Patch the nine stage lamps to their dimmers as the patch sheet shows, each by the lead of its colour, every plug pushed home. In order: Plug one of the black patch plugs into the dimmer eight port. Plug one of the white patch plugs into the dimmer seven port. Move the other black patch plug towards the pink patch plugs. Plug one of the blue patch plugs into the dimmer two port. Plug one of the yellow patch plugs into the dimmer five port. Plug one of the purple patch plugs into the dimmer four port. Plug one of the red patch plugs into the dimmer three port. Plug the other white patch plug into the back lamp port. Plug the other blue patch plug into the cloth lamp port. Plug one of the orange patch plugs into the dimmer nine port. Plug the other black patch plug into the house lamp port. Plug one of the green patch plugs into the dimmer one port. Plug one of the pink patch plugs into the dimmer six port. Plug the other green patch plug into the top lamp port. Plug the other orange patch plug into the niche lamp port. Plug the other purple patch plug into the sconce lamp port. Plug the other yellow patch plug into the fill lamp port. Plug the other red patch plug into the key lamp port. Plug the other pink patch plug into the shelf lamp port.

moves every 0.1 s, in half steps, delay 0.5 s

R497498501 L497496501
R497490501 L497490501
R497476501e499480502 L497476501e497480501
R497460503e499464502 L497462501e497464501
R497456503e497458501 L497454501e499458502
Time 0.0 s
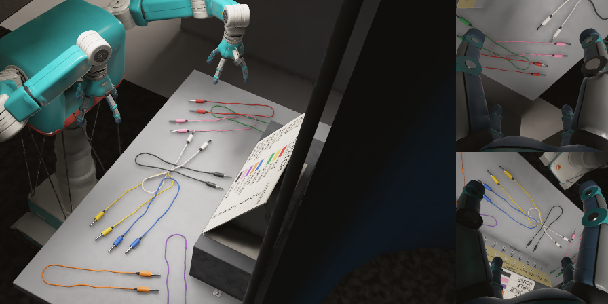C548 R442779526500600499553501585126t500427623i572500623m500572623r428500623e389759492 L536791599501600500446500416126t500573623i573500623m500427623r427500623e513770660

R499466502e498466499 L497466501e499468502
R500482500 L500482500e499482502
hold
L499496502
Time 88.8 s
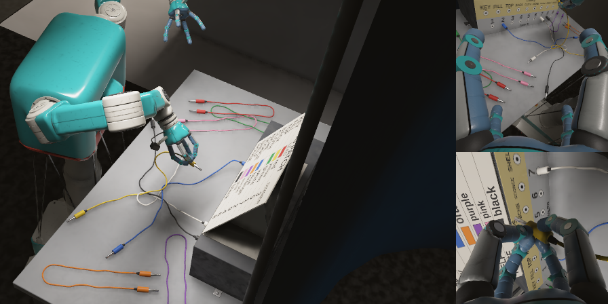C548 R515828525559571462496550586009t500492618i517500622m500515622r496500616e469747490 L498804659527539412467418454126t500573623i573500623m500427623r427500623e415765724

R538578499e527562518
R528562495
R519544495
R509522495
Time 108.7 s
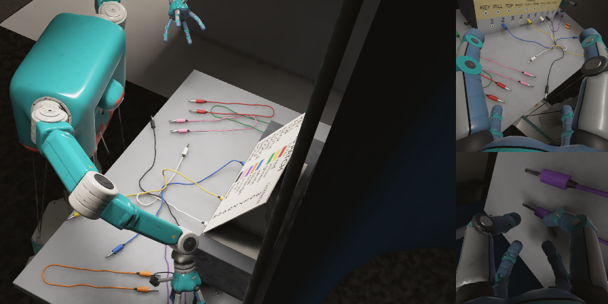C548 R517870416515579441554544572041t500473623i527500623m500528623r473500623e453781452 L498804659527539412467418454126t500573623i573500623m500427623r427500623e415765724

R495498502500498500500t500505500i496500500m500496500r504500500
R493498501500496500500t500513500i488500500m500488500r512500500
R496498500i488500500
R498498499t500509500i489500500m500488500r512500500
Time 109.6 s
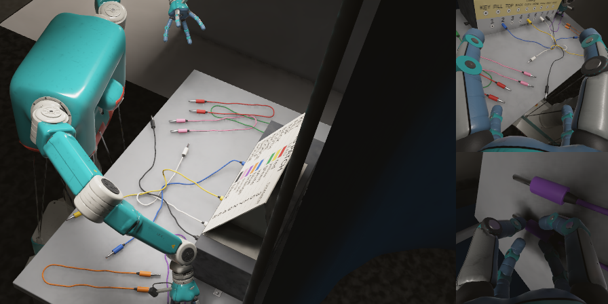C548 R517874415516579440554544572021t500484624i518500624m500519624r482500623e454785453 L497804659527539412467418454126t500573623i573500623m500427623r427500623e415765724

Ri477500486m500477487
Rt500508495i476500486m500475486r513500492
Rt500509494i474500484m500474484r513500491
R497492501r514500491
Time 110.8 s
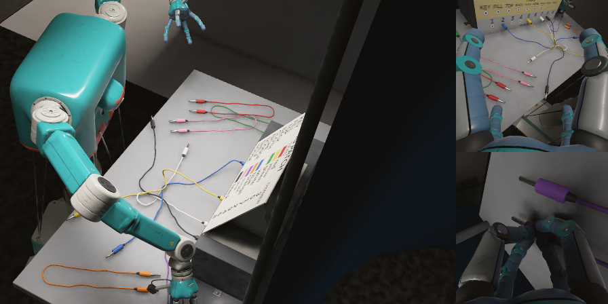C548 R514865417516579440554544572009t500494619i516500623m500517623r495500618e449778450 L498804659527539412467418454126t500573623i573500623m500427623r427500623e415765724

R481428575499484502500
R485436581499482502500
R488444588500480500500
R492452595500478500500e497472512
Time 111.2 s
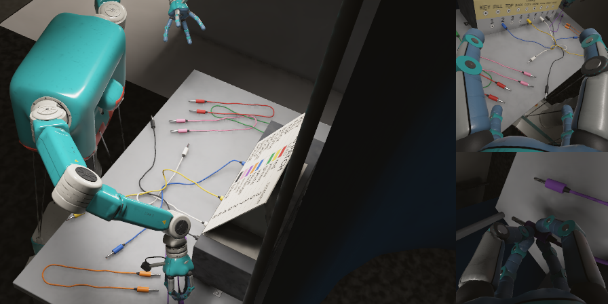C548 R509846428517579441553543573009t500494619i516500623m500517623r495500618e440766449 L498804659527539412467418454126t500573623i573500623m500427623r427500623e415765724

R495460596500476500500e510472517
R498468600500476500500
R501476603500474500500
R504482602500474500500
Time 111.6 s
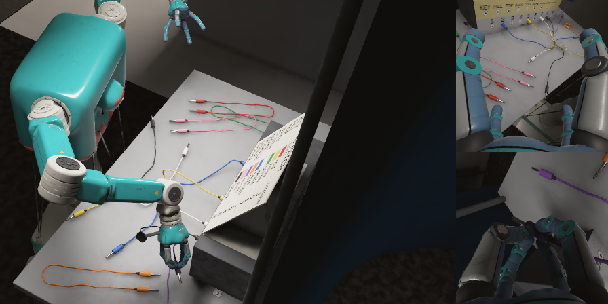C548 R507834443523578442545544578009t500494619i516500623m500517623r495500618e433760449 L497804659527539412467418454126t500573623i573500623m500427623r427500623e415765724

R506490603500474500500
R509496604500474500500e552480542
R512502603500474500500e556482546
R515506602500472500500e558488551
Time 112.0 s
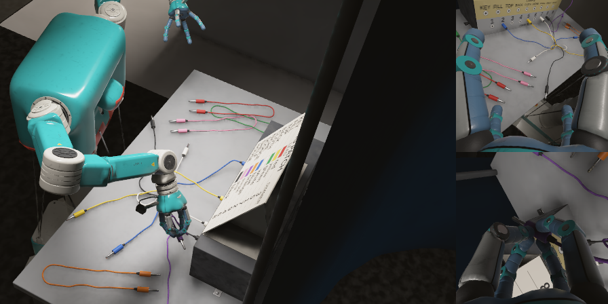C548 R506826464534578448530544585009t500494619i516500623m500517623r495500618e437755452 L497804659527539412467418454126t500573623i573500623m500427623r427500623e415765724

R517514601500472500500
R518518599500474500500
R523524597500474500500
R527530594501476498500
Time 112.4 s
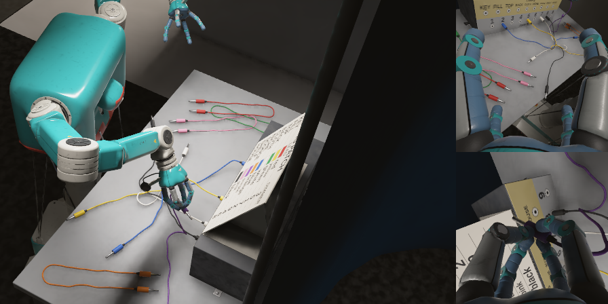C548 R509825489544578456511544589009t500494619i516500623m500517623r495500618e448751461 L497804659527539412467418454126t500573623i573500623m500427623r427500623e415765724

R529538589501476498500
R532544586500478500500e555528563
R537550579500482500500e553534564
R541556572501486498500e549544563
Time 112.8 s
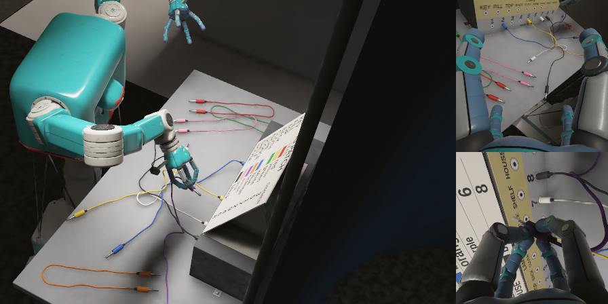C548 R513829508551578464495545589009t500494619i516500623m500517623r495500618e461751473 L497804659527539412467418454126t500573623i573500623m500427623r427500623e415765724

R545564561
R549570547500496500500
R551574529
R549570513
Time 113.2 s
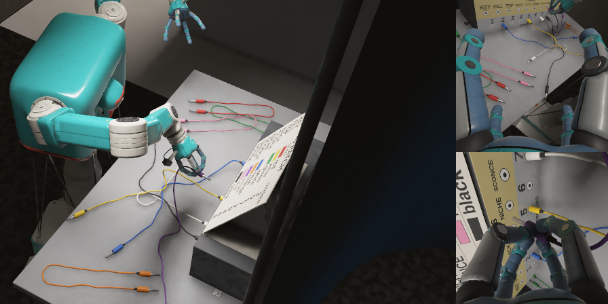C548 R521838528557577473480545587009t500494619i516500623m500517623r495500618e474758486 L497804659527539412467418454126t500573623i573500623m500427623r427500623e415765724

R539556501
R528538495
R515518496
hold
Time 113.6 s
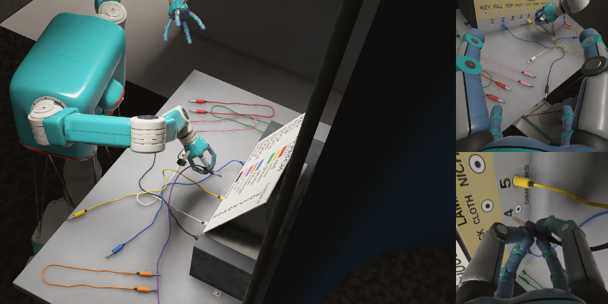C548 R531853540558577476476545586009t500494619i516500623m500517623r495500618e483771498 L498804659527539412467418454126t500573623i573500623m500427623r427500623e415765724

hold
hold
hold
hold
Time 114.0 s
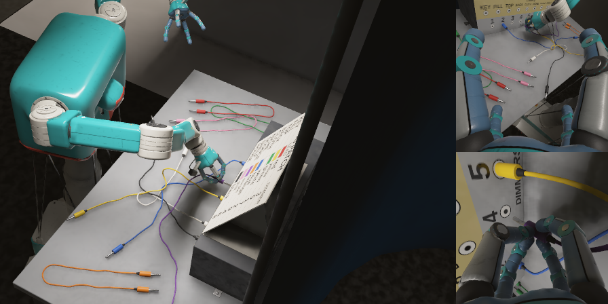C548 R539865540558577476476545586009t500494619i516500623m500517623r495500618e485780500 L498804659527539412467418454126t500573623i573500623m500427623r427500623e415765724

R506496496499502493500
R514496493497504488500
R514496493
R511496494499502497500
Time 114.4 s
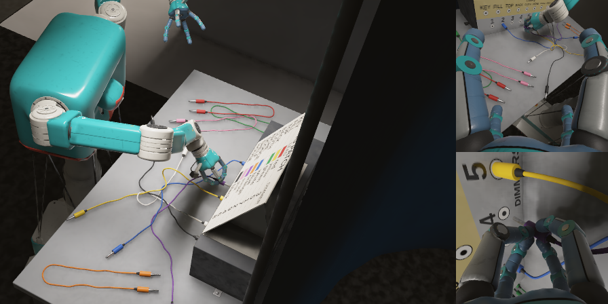C548 R540865540559577476475545586009t500494619i516500623m500517623r495500618e485780500 L498804659527539412467418454126t500573623i573500623m500427623r427500623e415765724

R509496495
R495498502
R492496503
hold
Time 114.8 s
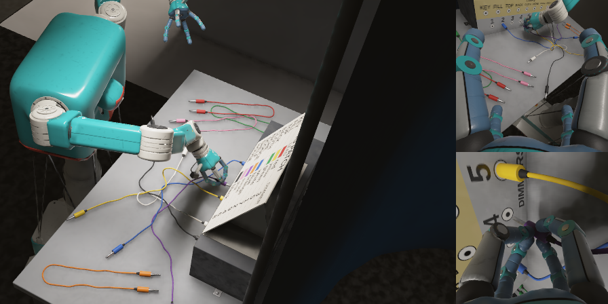C548 R542865539562574474479548585009t500494619i516500623m500517623r495500618e485781501 L498804659527539412467418454126t500573623i573500623m500427623r427500623e415765724

hold
hold
hold
R497496501
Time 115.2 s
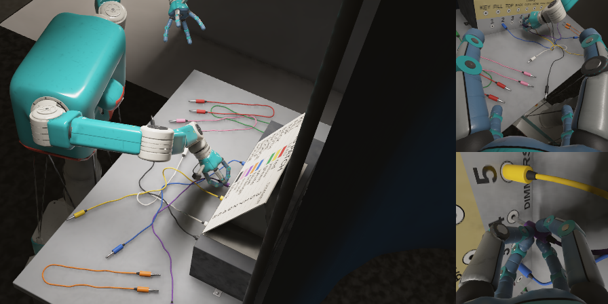C548 R542865538562574474480548586009t500494619i516500623m500517623r495500618e485781501 L498804659527539412467418454126t500573623i573500623m500427623r427500623e415765724

R496496500
R501496498
R506496496
R509498495
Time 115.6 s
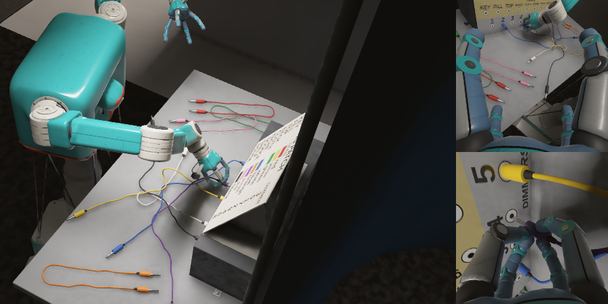C548 R542865538562574474480548585009t500494619i516500623m500517623r495500618e485781501 L498804659527539412467418454126t500573623i573500623m500427623r427500623e415765724

R508498497
R508496497
R505496498
R503496497
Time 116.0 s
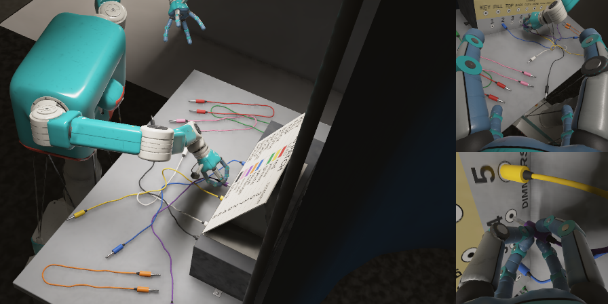C548 R542865538562573474480548585009t500494619i516500623m500517623r495500618e485781501 L498804659527539412467418454126t500573623i573500623m500427623r427500623e415765724

hold
hold
hold
hold
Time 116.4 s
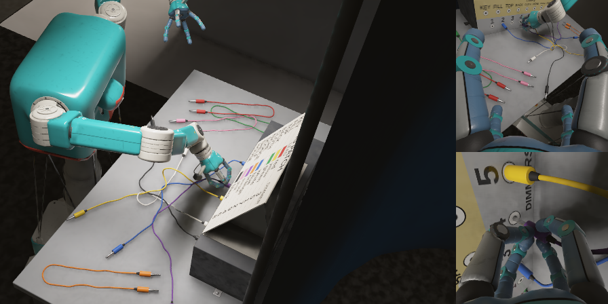C548 R544865537562574473480548585009t500494619i515500623m500517623r495500618e485781500 L498804659527539412467418454126t500573623i573500623m500427623r427500623e415765724

hold
hold
hold
hold
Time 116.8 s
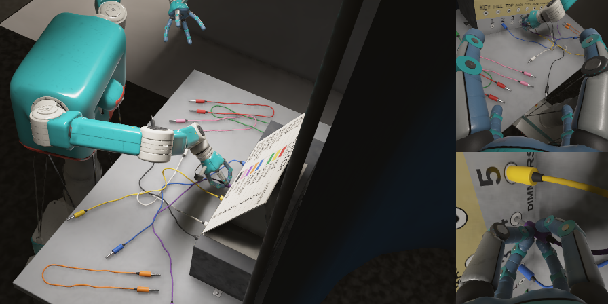C548 R545865537562574474480548585009t500494619i515500623m500517623r495500618e485781500 L498804659527539412467418454126t500573623i573500623m500427623r427500623e415765724

hold
R500496500
R506496496
R515496491
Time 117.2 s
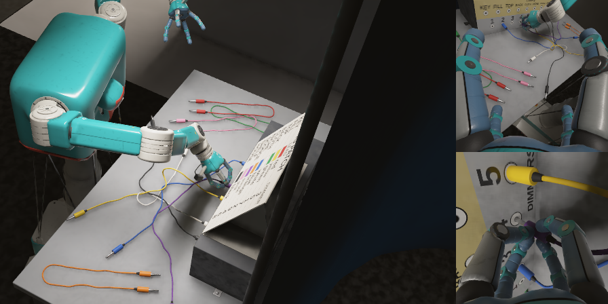C548 R545865537562574474480548585009t500494619i515500623m500517623r495500618e485781500 L498804659527539412467418454126t500573623i573500623m500427623r427500623e415765724

R521496487
R526496485
R529496484 L500498500
R529494482
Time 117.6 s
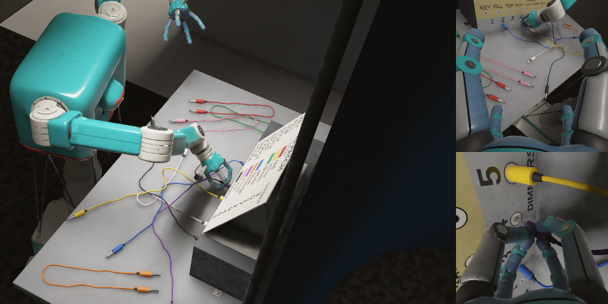C548 R545865537562574474480548585009t500494619i515500623m500517623r495500618e485782500 L498804659527539412467418454126t500573623i573500623m500427623r427500623e415765724

R529494484
R523496486
hold
hold
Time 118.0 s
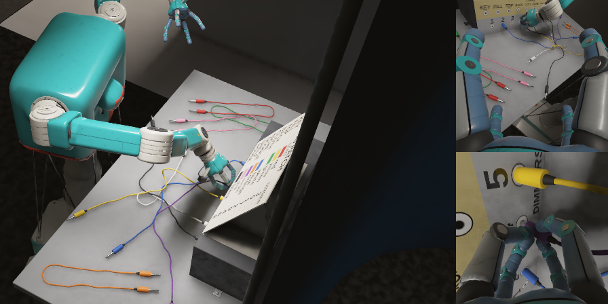C548 R549865535562574474479547586009t500494619i516500623m500517623r495500618e485782500 L497804659527539412467418454126t500573623i573500623m500427623r427500623e415765724

hold
R507494494t500506496i476500486m500477487r510500493 L517510490510506507500t500492500i491500500m500509500r509500500
R499494497t500496500i489500494m500489494r498500500 L533522484521512511500t500488500i488500500m500512500r512500500
R496490500t500484503i505500499m500504499r484500504 L546532479530518517500t500489500i489500500m500511500r511500500
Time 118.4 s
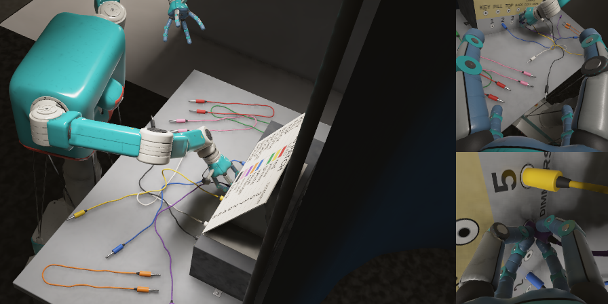C548 R551865534562575474479547586009t500494619i516500623m500517623r495500618e485783499 L497804660527539412467418454126t500573623i573500623m500427623r427500623e415765724

R488482503t500480504i511500500m500510500r479500505 L550540476536522522500t500491499i490500499m500510499r510500499
R474468509i512500500m500510500e496468500 L551544472538524523500t500494500i489500500m500511500r511500500
R460456513i509500501e494458499 L551546472535524524500t500495500i489500500m500511500r511500500
R445448507i503500500m500503500 L553550473533526525500t500495500i488500500m500512500r512500500
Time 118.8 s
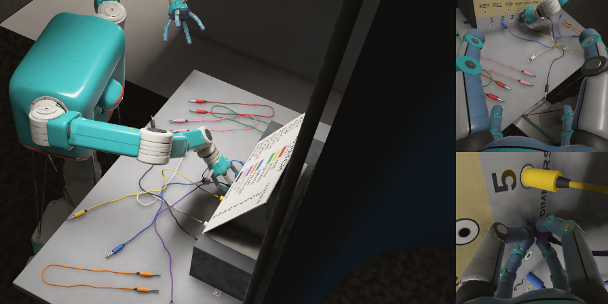C548 R550865534562574474479548586011t500493619i516500623m500517623r494500618e485783499 L500807658521546414468420449117t500565624i565500624m500435624r435500624e422764725

R431444494 L554552471533526525500t500494500i488500500m500512500r512500500
R423442477500498504500m500499500 L551554468531526524500t500492500i488500500m500512500r512500500
R421440466502496512500 L548554469528526525500t500491500i488500500m500512500r512500500
R421440457503496514500 L548558471527528529500t500491500i488500500m500512500r512500500
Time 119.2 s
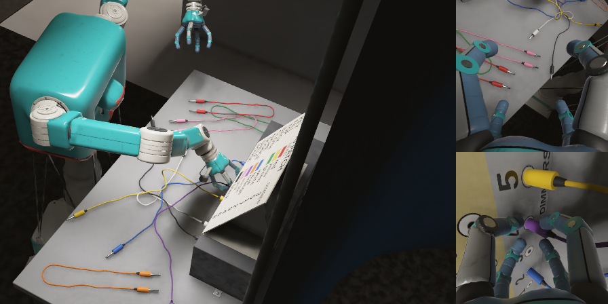C548 R547861535563573474480548585038t500475623i525500623m500526623r476500623e484777499 L510816653500567426470429436097t500557623i554500623m500446623r446500623e450769726

R422442453503496514500 L547562472527528529500t500491500i488500500m500512500r512500500e610540408
R423442451503494514500 L543564471524528530500t500488500i495500500m500505500r505500500e600540395
R422442449502494516500 L539566471522526529500t500488500i495500500m500505500r505500500
R423442447502496516500 L531570474520524528500t500491500i499500500m500501500r501500500
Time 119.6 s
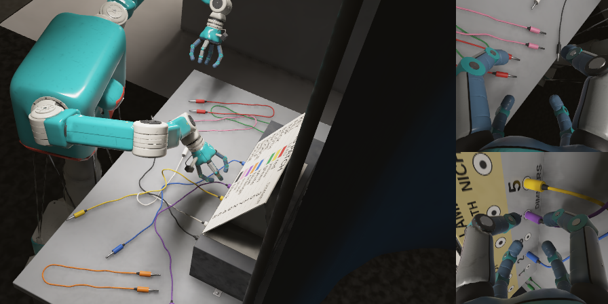C548 R530848532560576475477546586041t500473623i527500623m500527623r474500623e478765490 L522830647470580449469441426073t500547623i539500623m500461623r461500623e479779715

R425444448504496517500 L521570476519522528500t500495499i488500497m500512497r512500497
R425444446504494517500e400468433 L508562482512514518500t500497500i498500500m500502500r502500500
R424444443504494517500e391478435 L497548488506506507500t500494499i493500498m500507498r507500498
R424442445504494517500e388492436 L494526498502502501500t500498500i504500501m500496501r496500501
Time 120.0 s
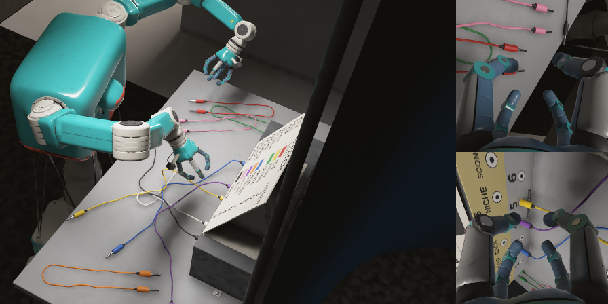C548 R513836522553582479469542585040t500473623i527500623m500527623r473500623e465754475 L531844641443578472466448422050t500534623i529500623m500471623r471500623e501789693

R426444444504494517500e385508437 L496508500
R428446440505494518500e383520447
R427446442505492518500
R426446444505492519500
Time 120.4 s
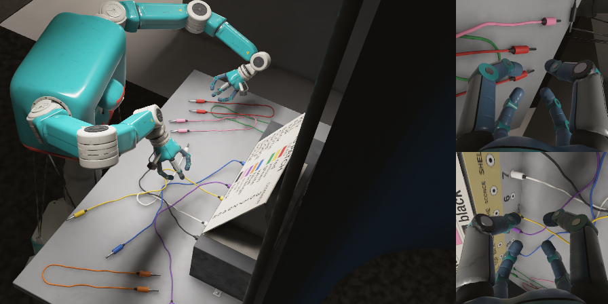C548 R497825510544588483461535585040t500473623i527500623m500527623r473500623e444748461 L534858637430571487465450421038t500527623i523500622m500477622r477500622e508800675

R431448444506492520500
R443456451508490521500
R456464461506490520500
R476478479503494514500
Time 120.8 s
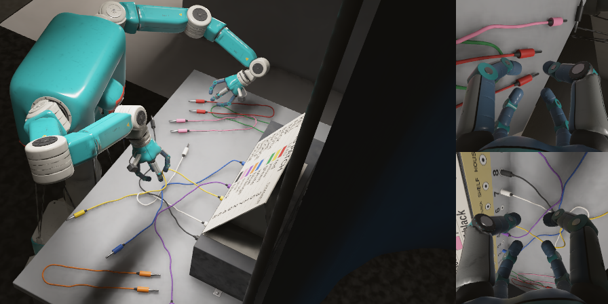C548 R481814499533594489453526584040t500473623i527500623m500527623r473500623e418752449 L534859637430570487464450421040t500527623i526500623m500474623r474500623e508801675

R492490494
hold
R498498499500502500500
hold
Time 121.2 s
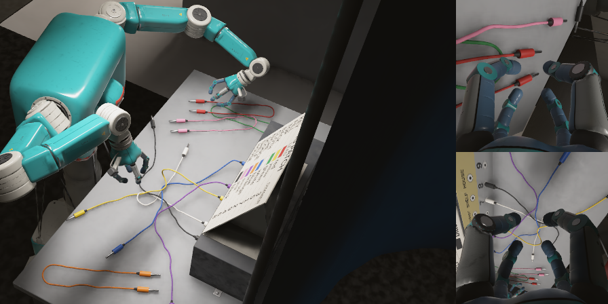C548 R469806490521598496445515582040t500473623i527500623m500527623r473500623e402761444 L533859637430571487464450421040t500527623i527500623m500473623r473500623e508801675

Rt500496500i504500500m500504500r496500500 L494498499500502500500
Rt500488500i512500500m500512500r487500500 L471510492498512499500
Rt500480500i520500500m500520500r480500500 L445526485498522499500
Rt500475500i525500500m500526500r474500500 L441542485500524500500
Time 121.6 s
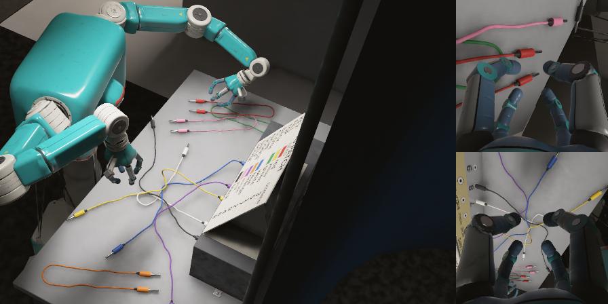C548 R467804488517598497443512581040t500473623i527500623m500527623r473500623e402761444 L534859637430571487464450421040t500527623i527500623m500473623r473500623e508801675

Rt500476500i528500500m500528500r472500500 L451550487500520500500
R500496500t500474499i528500499m500528499r472500499 L468548493
Rt500481499i520500499 L482536497
Rt500490499 L492520499
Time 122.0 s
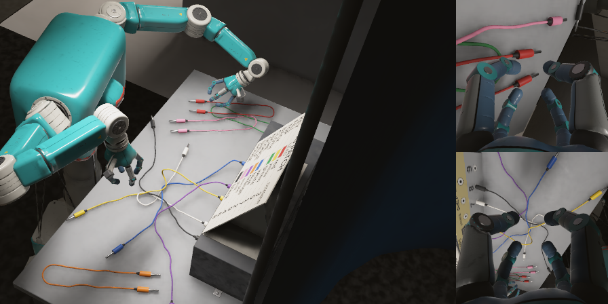C548 R467805488517598497444512582054t500466624i533500623m500533623r467500623e402761444 L530861636430571490460450424040t500527623i527500623m500473623r473500623e507801677

Rt500497500m500504500
hold
Rr499500500 Lm500496501
Li505500502m500495502
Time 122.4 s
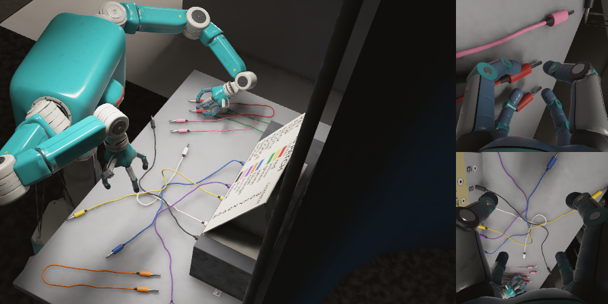C548 R467804488517598497444512582119t500434624i566500624m500566624r434500624e402761444 L521872634429571499451450429040t500527623i527500623m500473623r473500623e507806677

L502500501502502501500
L505498498i506500502m500494502
L506498496i507500502m500493502
Li507500502m500493502
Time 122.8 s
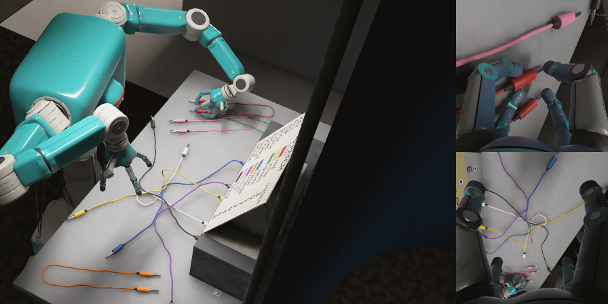C548 R467804488517598497444512582126t500427623i573500623m500573623r427500623e402761444 L520873634430571498451450429037t500527623i524500622m500476622r473500623e507806677

L502498501i507500502m500493502
Li508500502m500493502
Lt500497500i500500501m500500501r504500500
Lt500489500i490500501m500511501r512500500
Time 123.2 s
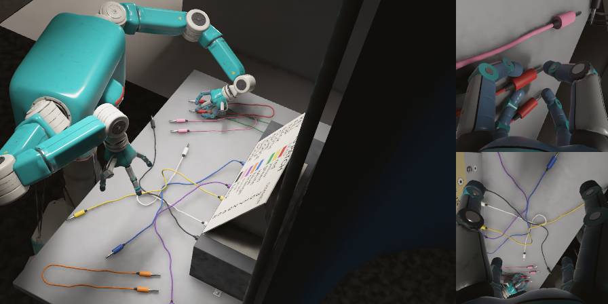C548 R467804488517598497444512582126t500427623i573500623m500573623r427500623e402761444 L521873634429571500451450429038t500527623i524500622m500476622r473500623e507806676

Lt500489500i489500500m500511500r512500500
L499500502t500488500i488500500m500512500r512500500
L498498499t500499499i495500498m500505497r504500498
L498498499t500496496i488500493m500512493r509500494
Lt500491493i480500487m500521487r516500489
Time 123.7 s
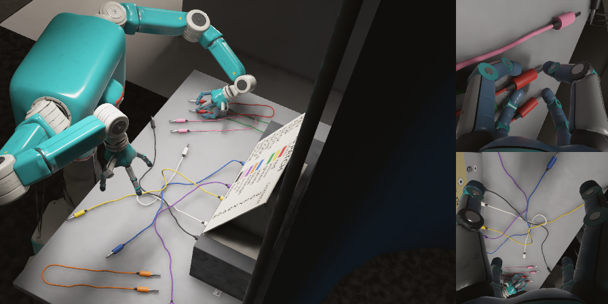C548 R467804488517598497444512582126t500427623i573500623m500573623r427500623e402761444 L522873634429571500451450429029t500521623i521500624m500479624r479500624e507806676

Lt500488492i476500484m500525484r518500487
Lt500491495r512500492
Lt500495497i477500486
Lr509500495
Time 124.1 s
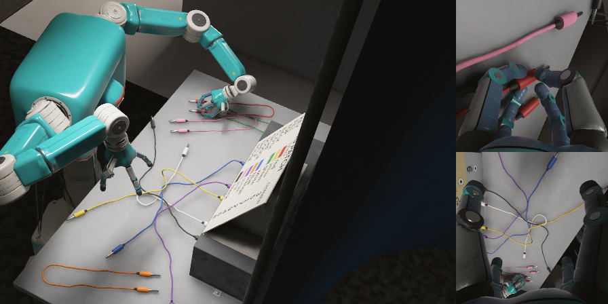C548 R467804488517598497444512582126t500427623i573500623m500573623r427500623e402761444 L521873634429571500451450429017t500513621i517500623m500483623r490500620e507807676

hold
hold
hold
hold
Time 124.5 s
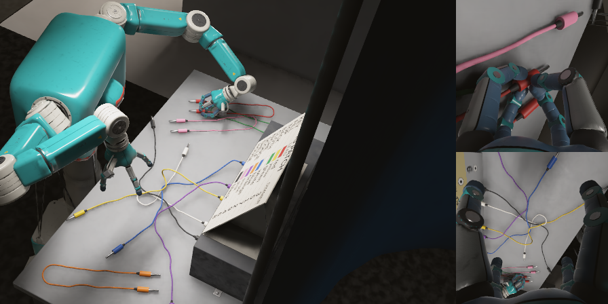C548 R467804488517598497444512582126t500427623i573500623m500573623r427500623e402761444 L521873634429571500451450429011t500508617i516500622m500484622r496500616e507807676

hold
hold
hold
hold
hold
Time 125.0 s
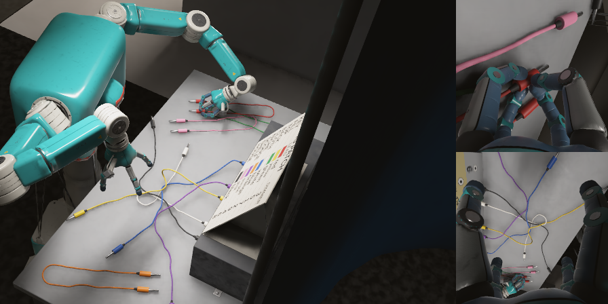C548 R467804488517598497444512582126t500427623i573500623m500573623r427500623e402761444 L522873634429571500451450429011t500508617i516500622m500484622r496500616e507807676

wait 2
Le504486495
Le506472492
Le508466486
Le511468481
Le509466480
Le508464477
Le509470475
Le507472475
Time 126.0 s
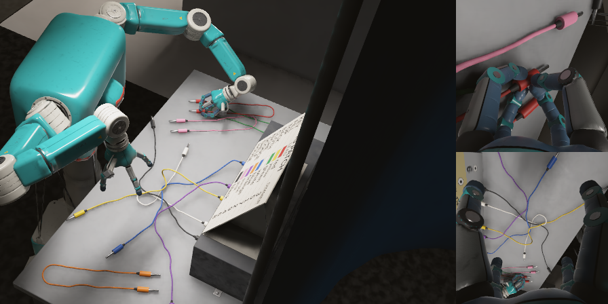C548 R467804488517598497444512582126t500427623i573500623m500573623r427500623e402761444 L521873634429571500451450429011t500508617i516500622m500484622r496500616e508802674

Le506470472
L500490500e504470476
L499468497e499464493
L501442494e497456503
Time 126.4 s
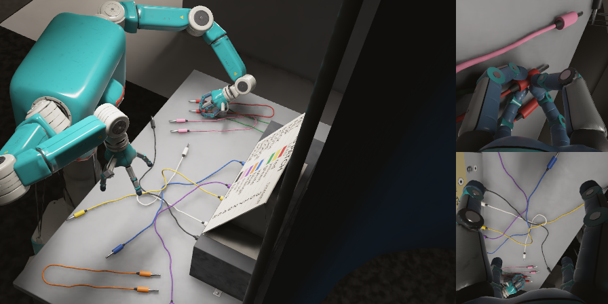C548 R467804488517598497444512582126t500427623i573500623m500573623r427500623e402761444 L521873634429571500451450429011t500508617i516500622m500484622r496500616e510795669

L500422485498496499500e498448506
L500416474500486500500
L504422465500468500500
L503438462499454502500
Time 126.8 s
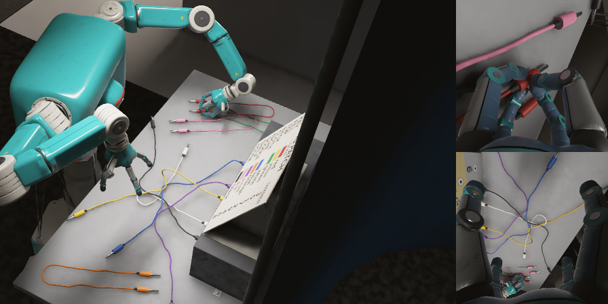C548 R467804488517598497444512582126t500427623i573500623m500573623r427500623e402761444 L521871634429571500451450429011t500508617i516500622m500484622r496500616e511788664

L503450462499446502500
L504458460499444502500
L506464457499444502500e483470530
L504472456499444502500e481470529
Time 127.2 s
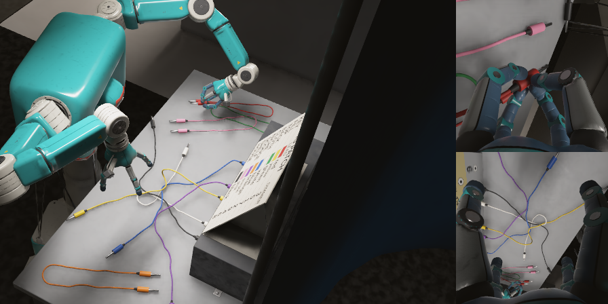C548 R467804488517598497444512582126t500427623i573500623m500573623r427500623e402761444 L522855628430571491459450423011t500508617i516500622m500484622r496500616e509777667

L504476456500444500500e481470529
L504478456500444500500e482472527
L504484456499444502500m500523486e482474523
L505486454497444501500
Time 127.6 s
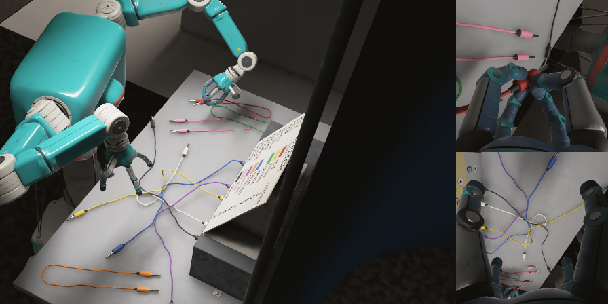C548 R467805488517598497444512582126t500427623i573500623m500573623r427500623e402761444 L523846617440570460498449414011t500508617i516500622m500484622r496500616e506771674

L505488452498444499500
L505492452500444500500
L505494452500444500500
L506496450498444499500
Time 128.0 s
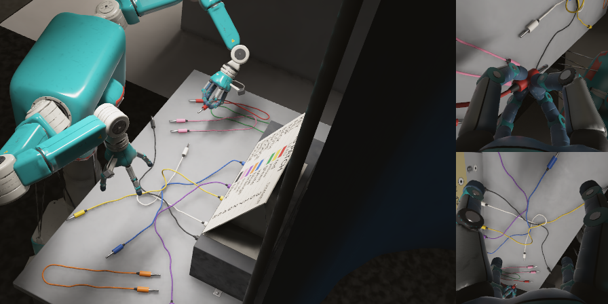C548 R467804488517598497444512582126t500427623i573500623m500573623r427500623e402761444 L525842608458569441530449419011t500508617i516500622m500484622r496500616e502765680

L506500450499444497500
L509502449499444497500
L510504448498444499500
L510506448498444499500
